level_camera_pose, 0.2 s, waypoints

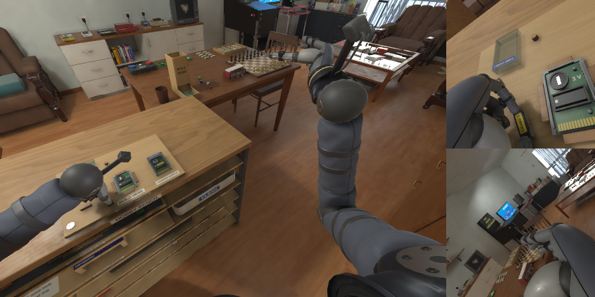R 169 140 499, -59 1 81, 80 -10 59, 96, tips 15 -12 123, 21 106 124, 4 106 125, -13 107 122, -28 104 102. L -372 513 302, 0 100 0, 81 0 -58, 19, tips 16 -22 106, 17 -69 108, 6 -43 71, -10 -40 63, -21 -39 57. Base. Camera 529, 0 70 71, 100 0 0
R542535375441501581580490559096t500500500i500500500m500500500r500500500l500500500 L407628325500600500581500442019t500500500i500500500m500500500r500500500l500500500 B500500500

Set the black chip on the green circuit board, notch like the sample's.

L408626326500600500574500433015t500497499i500503499m500500498r500499498l500499498
